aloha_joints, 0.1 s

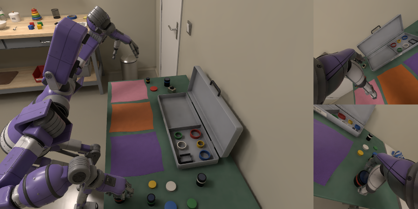R joints 142 121 -98 134 -107 66 -155, 352 -443 843, 0 0 -100, 98 -18 0, 59, tips 15 9 124, 24 84 125, 6 84 125, -10 40 66. L joints 164 38 -69 104 96 -110 68, 440 109 1166, 0 0 -100, -100 0 0, 96, tips 15 12 123, 21 -106 124, 4 -106 125, -13 -107 122. Torso joints 264. Base. Camera 437 -832 1613, 14 76 -64, 98 -18 0
[2.862, 0.659, -1.204, 1.822, 1.680, -1.927, 1.185, 1.00, 0.015, 0.012, 0.123, 0.021, -0.106, 0.124, 0.004, -0.106, 0.125, -0.013, -0.107, 0.122, 2.482, 2.120, -1.711, 2.338, -1.872, 1.147, -2.701, 0.62, 0.015, 0.009, 0.124, 0.024, 0.084, 0.125, 0.006, 0.084, 0.125, -0.010, 0.040, 0.066, 0.264, 0.000, 0.000, 0.000]

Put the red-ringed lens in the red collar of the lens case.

[2.862, 0.659, -1.204, 1.822, 1.680, -1.927, 1.185, 1.00, 0.015, 0.012, 0.123, 0.021, -0.106, 0.124, 0.004, -0.106, 0.125, -0.013, -0.107, 0.122, 2.482, 2.120, -1.711, 2.338, -1.872, 1.147, -2.701, 0.53, 0.015, 0.013, 0.124, 0.024, 0.079, 0.125, 0.006, 0.079, 0.125, -0.009, 0.040, 0.066, 0.264, 0.000, 0.000, 0.000]
